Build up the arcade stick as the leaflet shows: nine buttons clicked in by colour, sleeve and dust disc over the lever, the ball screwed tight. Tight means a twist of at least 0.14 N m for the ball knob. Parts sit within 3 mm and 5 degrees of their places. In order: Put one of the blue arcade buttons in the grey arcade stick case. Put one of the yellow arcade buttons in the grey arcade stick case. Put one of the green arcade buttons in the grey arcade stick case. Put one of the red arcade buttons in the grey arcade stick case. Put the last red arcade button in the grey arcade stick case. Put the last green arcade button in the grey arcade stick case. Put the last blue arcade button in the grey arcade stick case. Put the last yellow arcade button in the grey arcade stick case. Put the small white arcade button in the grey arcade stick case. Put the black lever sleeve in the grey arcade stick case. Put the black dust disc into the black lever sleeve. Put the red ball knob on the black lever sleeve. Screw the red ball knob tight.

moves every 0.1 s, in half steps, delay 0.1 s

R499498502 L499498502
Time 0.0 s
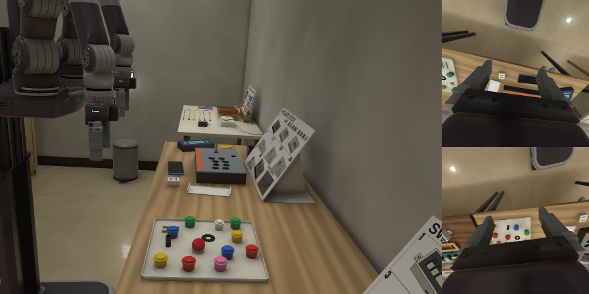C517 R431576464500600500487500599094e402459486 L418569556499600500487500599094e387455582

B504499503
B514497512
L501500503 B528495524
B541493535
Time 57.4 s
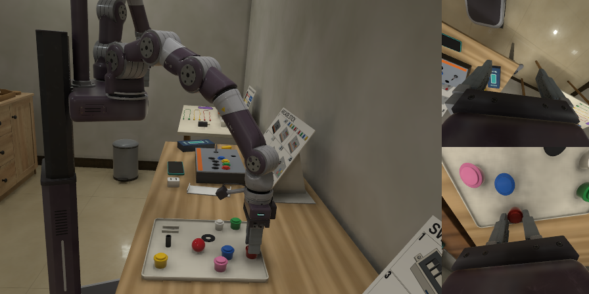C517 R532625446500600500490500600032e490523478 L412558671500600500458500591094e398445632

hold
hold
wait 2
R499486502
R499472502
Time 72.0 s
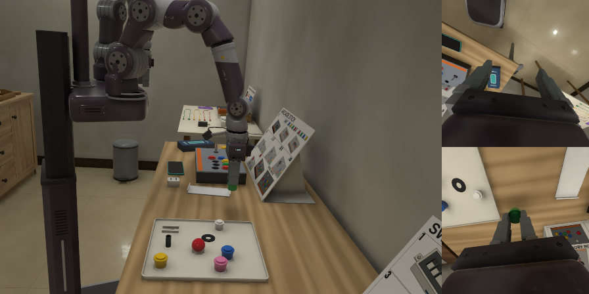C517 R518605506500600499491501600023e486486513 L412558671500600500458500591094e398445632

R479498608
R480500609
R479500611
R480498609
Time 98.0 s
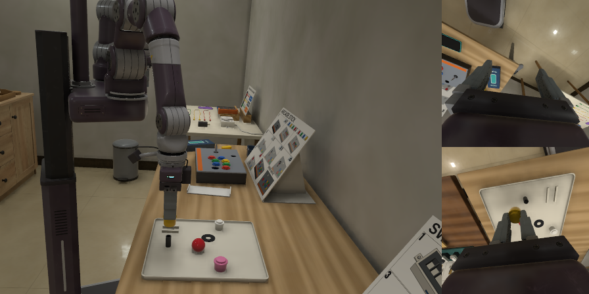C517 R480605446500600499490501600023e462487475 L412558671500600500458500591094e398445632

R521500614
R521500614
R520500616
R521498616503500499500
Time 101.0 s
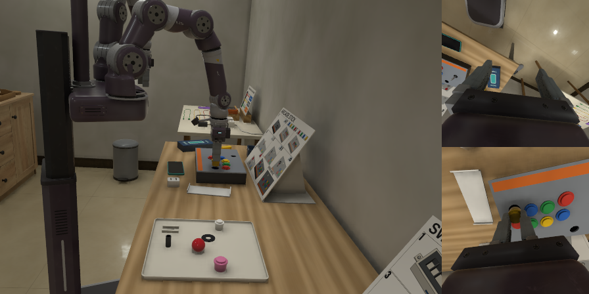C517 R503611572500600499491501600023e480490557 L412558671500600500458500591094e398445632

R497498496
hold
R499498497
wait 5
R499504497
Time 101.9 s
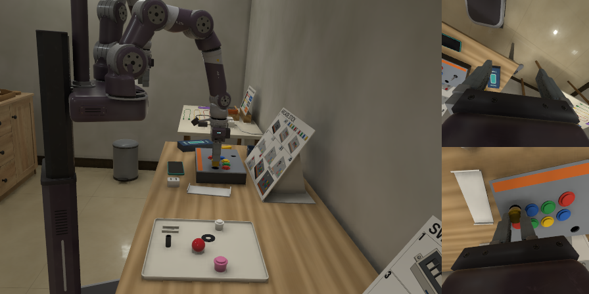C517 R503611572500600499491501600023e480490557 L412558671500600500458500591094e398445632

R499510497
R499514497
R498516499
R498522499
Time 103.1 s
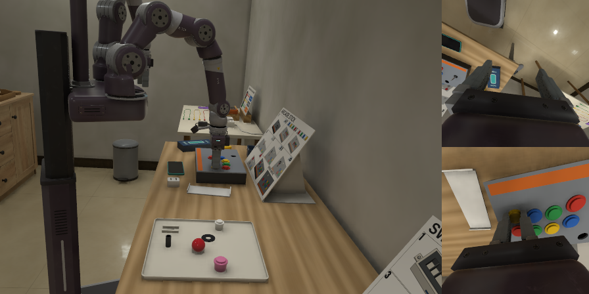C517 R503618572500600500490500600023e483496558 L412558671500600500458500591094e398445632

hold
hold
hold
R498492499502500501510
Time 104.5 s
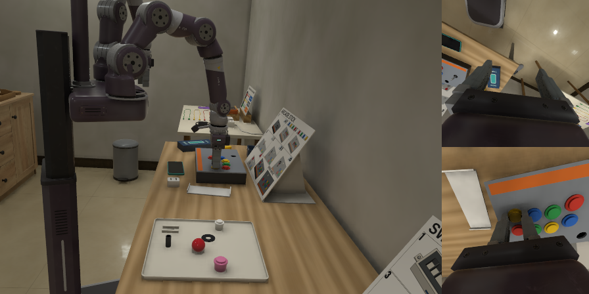C517 R503617572500600500490500600028e482495558 L412558671500600500458500591094e398445632

R498454486
R501442471
R504452444
R505472415
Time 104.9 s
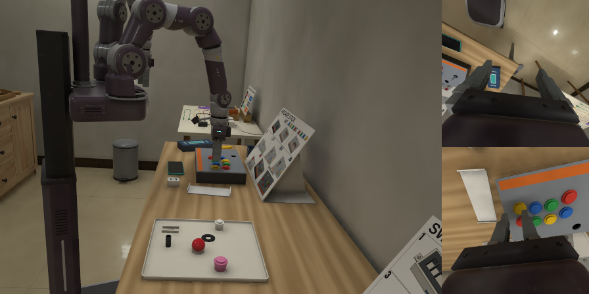C517 R504607568500600501490499600028e480488554 L412558672500600500458500591094e398445632

R506488395
R507496385
R507498380
R505500381
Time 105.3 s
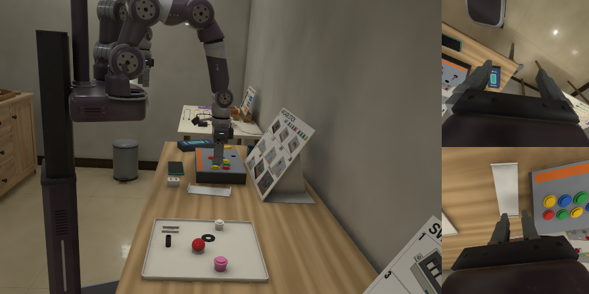C517 R505605546500600501490499600028e482483540 L412558671500600499458500591094e398445632

R504500383
R505500384
R506502382
R506508382
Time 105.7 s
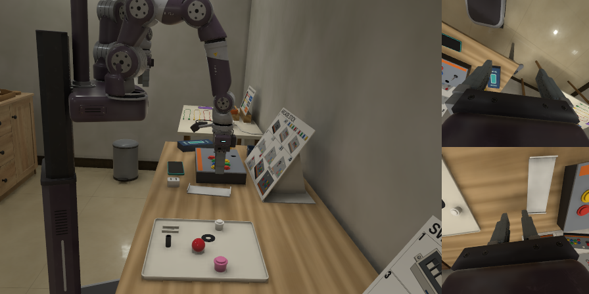C517 R507605522500600502490498600028e483483524 L412558671500600499458501591094e398445632

R505514384
R506522386
R506530386
R505538393
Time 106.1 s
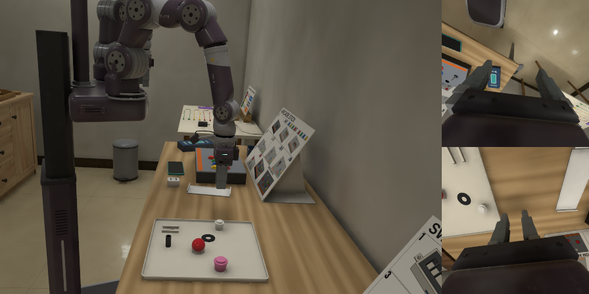C517 R509609498500600502490498600028e484486508 L412558671500600500458500591094e398445632

R505536406
R502534422
R500530446
R499530466
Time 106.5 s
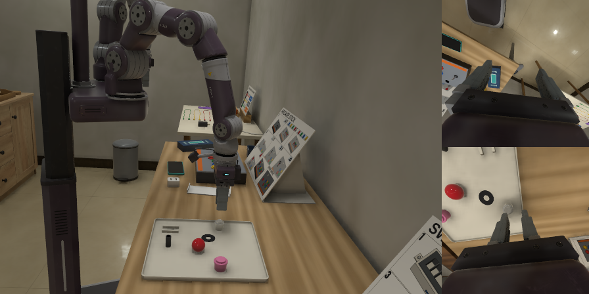C517 R510616480499600502490498600028e485495494 L412558671500600500458500591094e398445632

R500528482
R499524493
R499512497
R498504499498500499500
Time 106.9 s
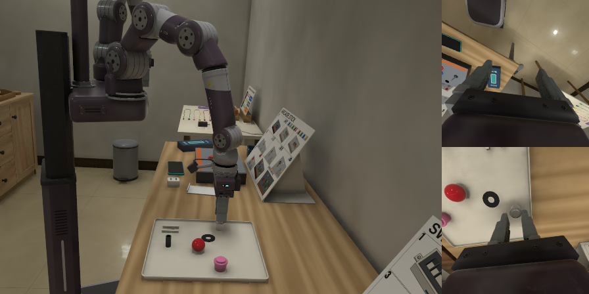C517 R511622476499600501490499600028e485501491 L412558671500600500458500591094e398445632

hold
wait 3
R499498502
hold
hold
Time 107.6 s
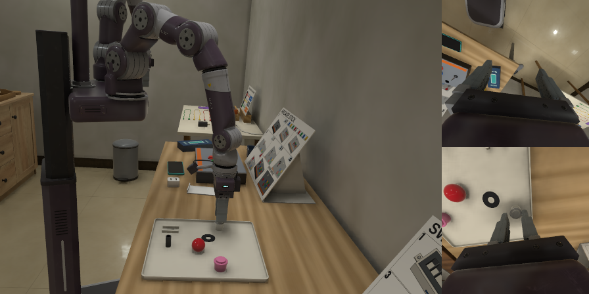C517 R511622476500600500490500600028e486502491 L412558671500600500458500591094e398445632

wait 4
R496504503
R495510502
R496512500
R497512501
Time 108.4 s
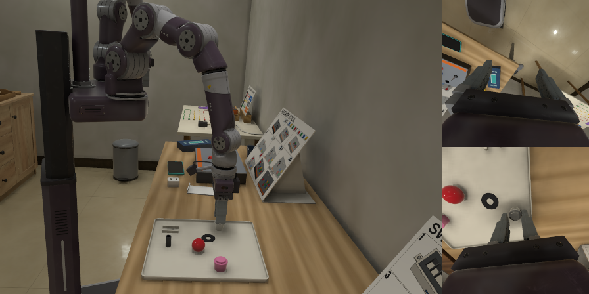C517 R510624477500600500490500600028e486503491 L412558671500600500458500591094e398445632

hold
hold
R500498500
R498498499500500500472
hold
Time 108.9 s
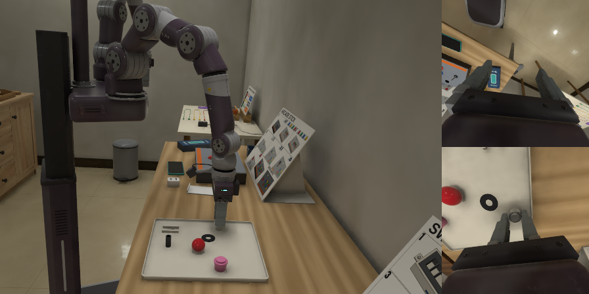C517 R510625477500600500490500600028e486504491 L412558671500600500458500591094e398445632

hold
hold
R499498502
hold
hold
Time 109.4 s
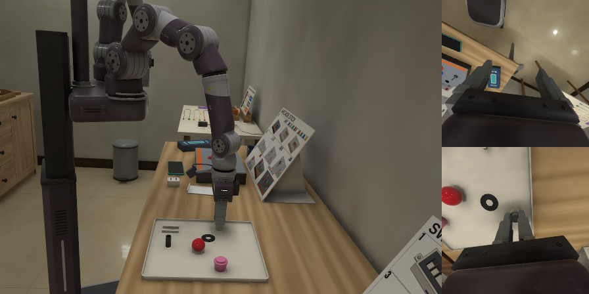C517 R510625477500600500490500600017e486504491 L412558671500600500458500591094e398445632

hold
R498488499
R498474499
R499452502
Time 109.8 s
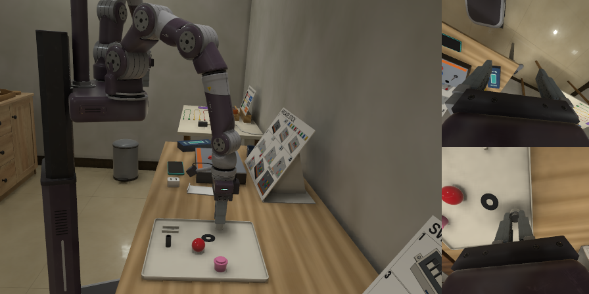C517 R510624477500600500490500600017e486504491 L412558671500600500458500591094e398445632

R501432507
R501424525
R502428548
R506450577
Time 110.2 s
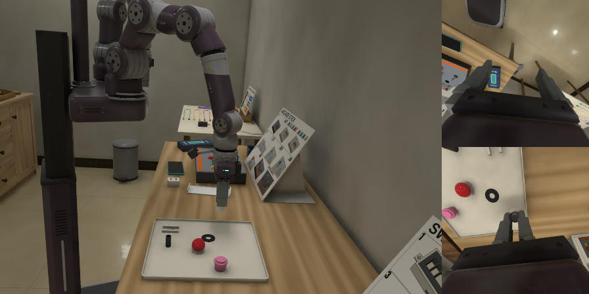C517 R510610480500600500491500600017e483493494 L412558671500600500458500591094e398445632

R508472598
R510490608
R509498610
R509500610
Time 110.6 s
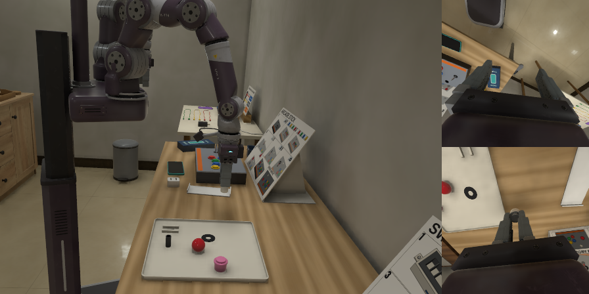C517 R512605500500600499491501600017e484485507 L412558671500600500458500591094e398445632

R508498612
R508500612503500499500
R507500614e499506572 Le500498500
R508500612
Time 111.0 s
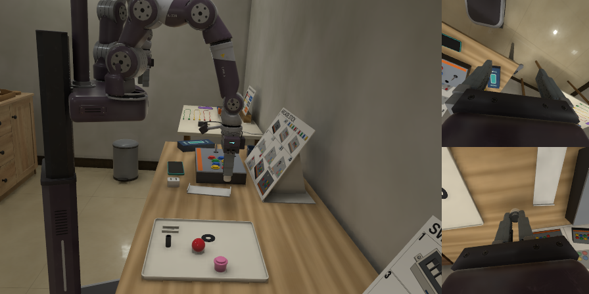C517 R514605523500600499491501600017e486484522 L412558671500600500458500591094e398445632

R508498612
R509500610
R509500610
R509500610
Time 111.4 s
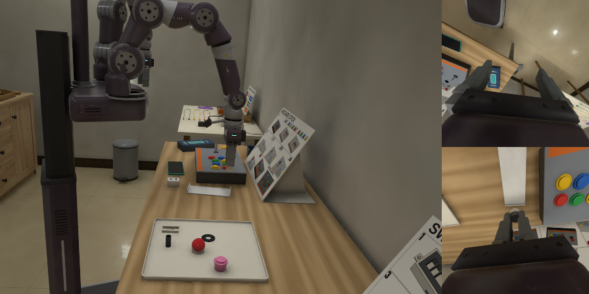C517 R516605547500600499491501600017e486486537 L412558671500600500458500591094e398445632

R509500610
R509500610
R507500609
R507500609
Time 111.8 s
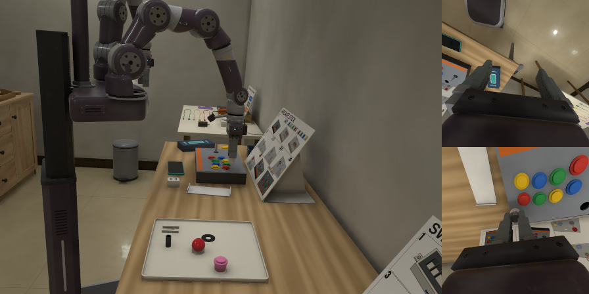C517 R518605570500600499491501600017e485489551 L412558671500600500458500591094e398445632

R507502609
R507504609
R509506610
R508506603
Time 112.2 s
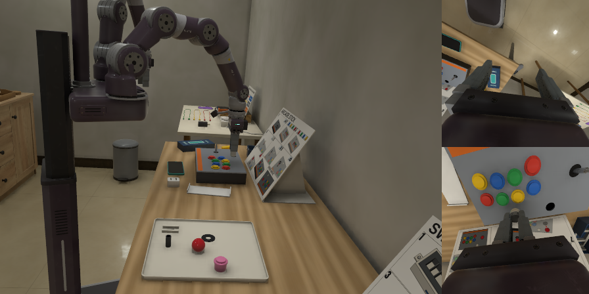C517 R520606593500600499491501600017e484495564 L412558671500600500458500591094e398445632

R506508593
R504510572
R501514550
R501516525
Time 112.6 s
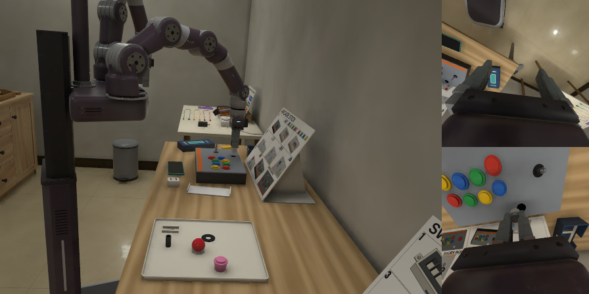C517 R522608611500600499491501600017e484505574 L412558672500600500458500591094e398445632

R499518511
R499512502
hold
R499500497
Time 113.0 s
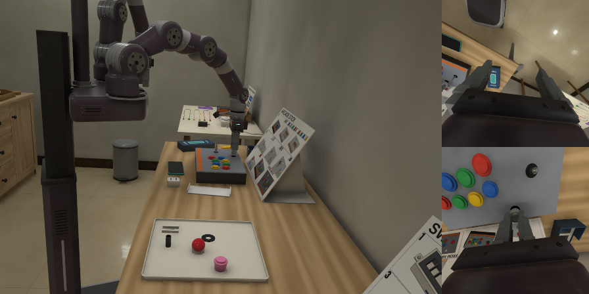C517 R522611614500600500491500600017e484509576 L412558672500600500458500591094e398445632

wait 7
R500498496
hold
hold
hold
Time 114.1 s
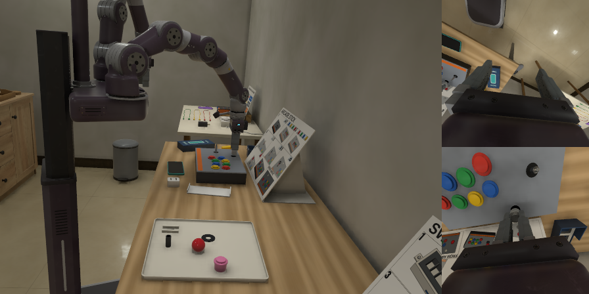C517 R522611614500600500491500600017e484509576 L412558672500600500458500591094e398445632

R497504496
R497510496
R497512496
R499514497
R499520497
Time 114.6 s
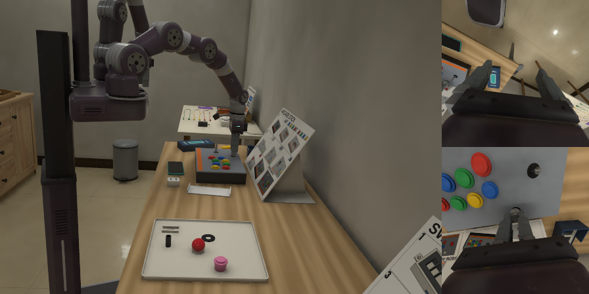C517 R522613613500600500491500600017e484511576 L412558672500600500458500591094e398445632

R498528495
R500530496
R500528496
R500520496
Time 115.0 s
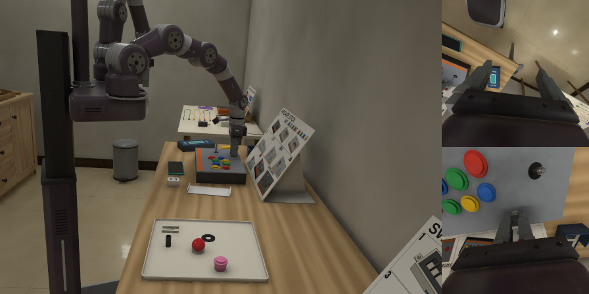C517 R522618614500600500490500600017e485515577 L412558672500600500458500591094e398445632

hold
R500508496
R501496494
R500494496
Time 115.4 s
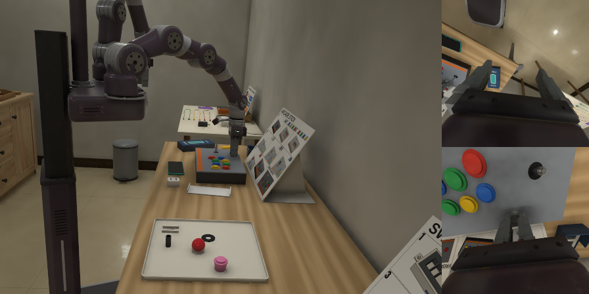C517 R522618614500600500490500600017e485516577 L411558671500600500458500591094e398445632

hold
hold
hold
R500494496498500499510
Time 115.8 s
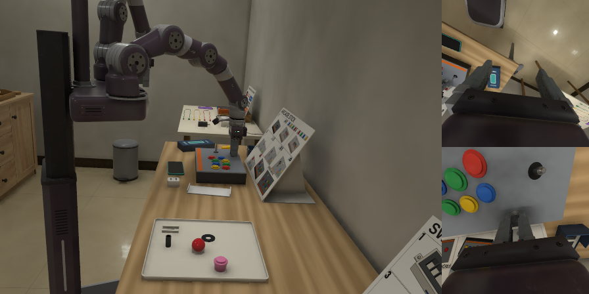C517 R522618614500600500490500600017e485515577 L412558672500600500458500591094e398445631

R500494496498500499506
R500494496
hold
hold
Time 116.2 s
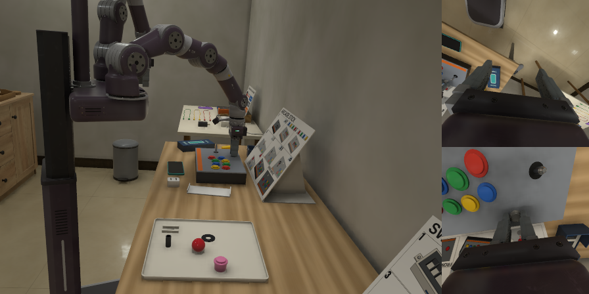C517 R522617613500600499490501600023e485515577 L412558671500600500458500591094e398445632

hold
R499486497
R498472495
R496454487
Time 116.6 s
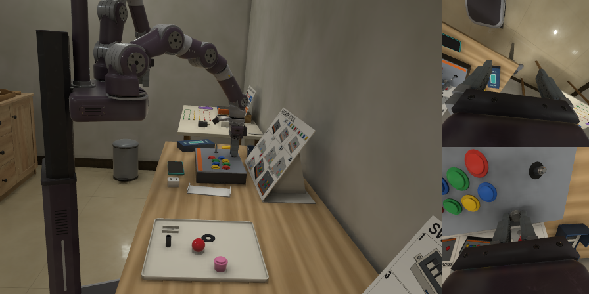C517 R522617613500600499490501600023e485514577 L412558672500600500458500591094e398445632

R492442471500500500503
R483452444
R476470418
R471486398
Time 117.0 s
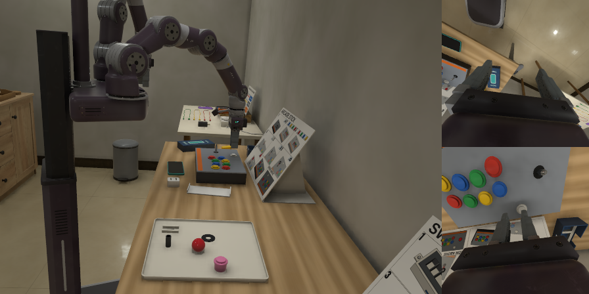C517 R520607608501600500490500600026e483502573 L412558672500600499458500591094e398445632

R469494390
R468498387
R468498387
R467500389
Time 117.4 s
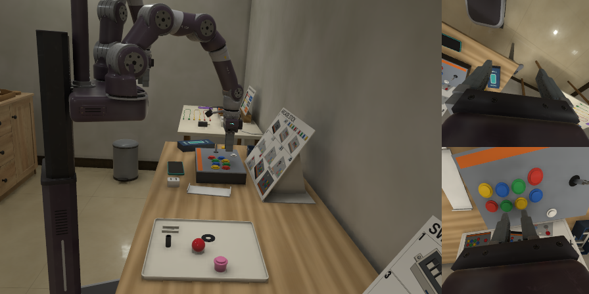C517 R514605586501600500490500600026e482491562 L412558671500600499458500591094e398445632

R467500389
R466498386
R468498387
R468500387e493484434
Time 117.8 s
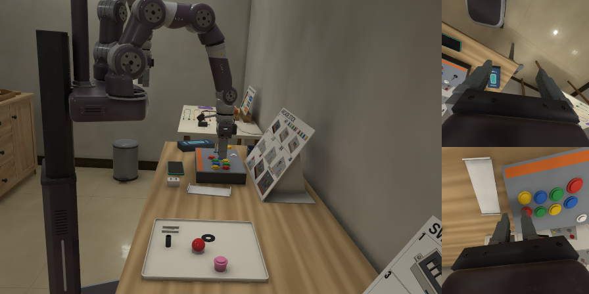C517 R508605562500600500490500600026e481485549 L412558672500600499458500591094e398445632

R468500387e492488431
R467500389e495490430
R467498389e493490427
R467500389
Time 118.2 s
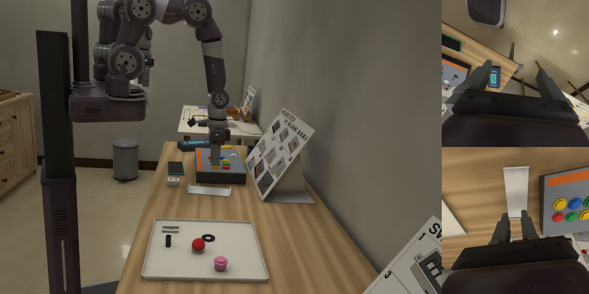C517 R502605539500600501490499600026e480482534 L412558671500600500458500591094e398445632

R468500387
R468498387
R468500387
R466500386
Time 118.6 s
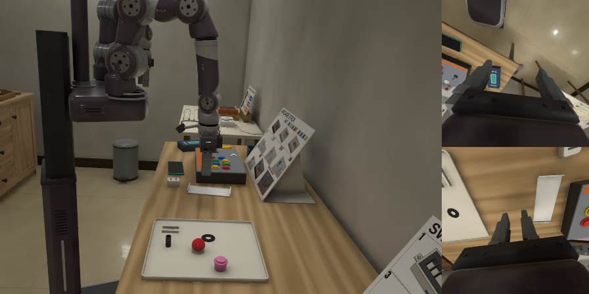C517 R495605516501600501490499600026e478480518 L412558671500600499458500591094e398445632

R467500389
R466500386
R468504387e464512430 Le500498500
R468512387
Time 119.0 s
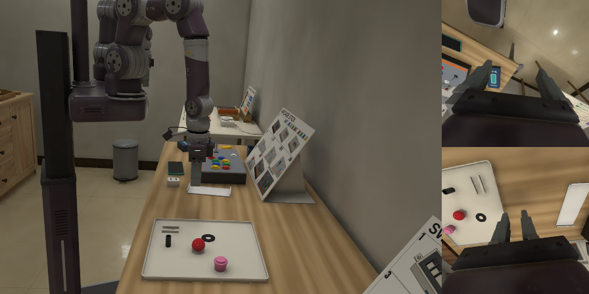C517 R489605493501600501490499600026e473481501 L412558671500600500458500591094e398445632

R467518389
R467526393
R468534396
R472538405
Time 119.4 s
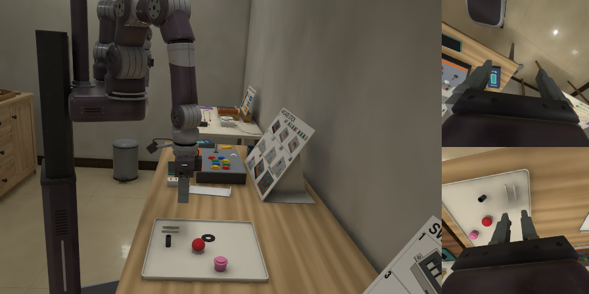C517 R483609470501600501490499600026e467486486 L412558671500600500458500591094e398445632

R475538418
R482532439
R489528461497502501500
R495526479
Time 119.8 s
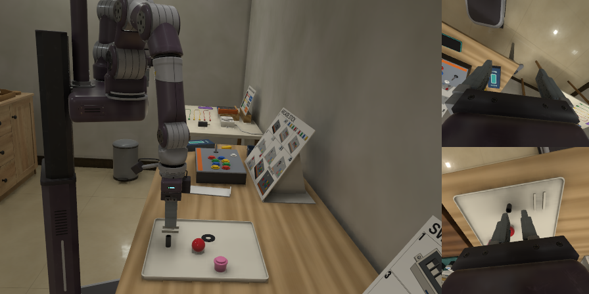C517 R478617453500600501490499600026e463495474 L412558671500600500458500591094e398445632

R497524492
R498512499
hold
hold
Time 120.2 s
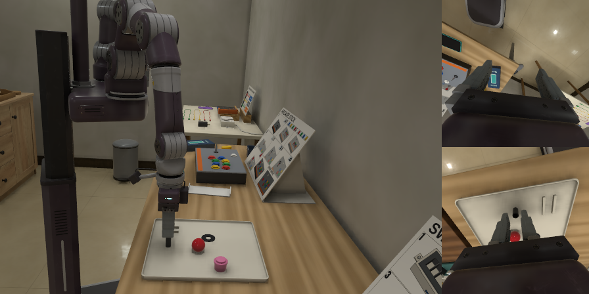C517 R478622450500600500491500600026e463500472 L412558671500600500458500591094e398445632

hold
hold
R499500502
R500500504
hold
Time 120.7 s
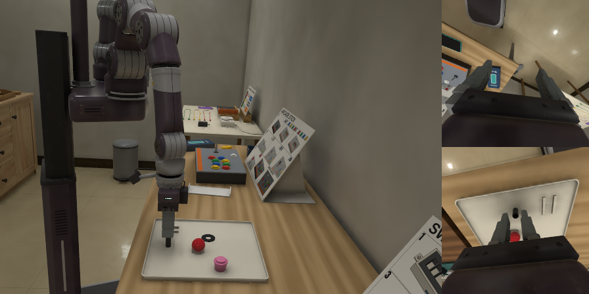C517 R477622450500600500491500600026e463500472 L412558671500600500458500591094e398445632

R499498502
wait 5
R500504500
R503510499
R502518501
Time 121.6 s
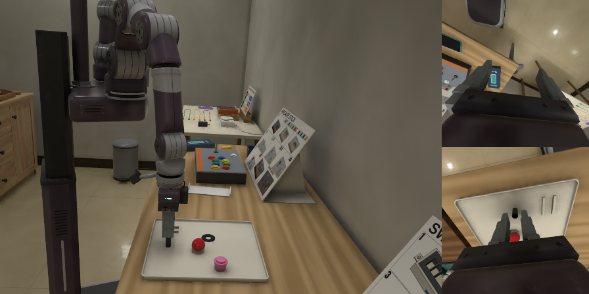C517 R478622450500600500491500600026e463500472 L412558671500600500458500591094e398445632

R500520500
R500518500
R500514500
hold
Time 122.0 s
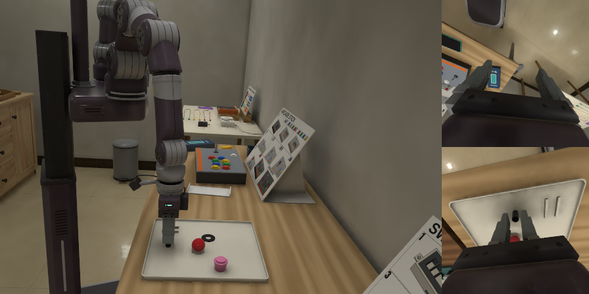C517 R478626450500600500491500600026e464504471 L412558671500600500458500591094e398445632

R499500502
hold
R499498502500500500474
hold
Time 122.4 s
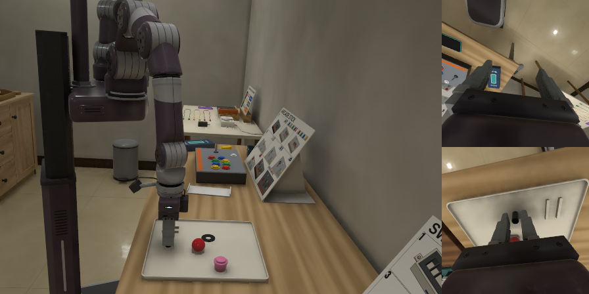C517 R478627450500600500491500600026e464505471 L412558671500600500458500591094e398445632

hold
hold
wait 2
R499488502
R499474502
